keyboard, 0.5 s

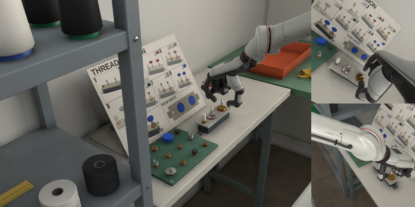R 206 600 1067, 0 100 1, -75 0 66, 23, tips 24 35 155, 24 97 156, 9 61 100, -14 57 86, -31 57 79. Base. Camera 656, -2 48 88, 100 5 0

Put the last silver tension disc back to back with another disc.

> a35 r23 s54 q5 x1 thumb 0 1 0 middle 0 0 3 ring 0 0 5 little 0 0 3
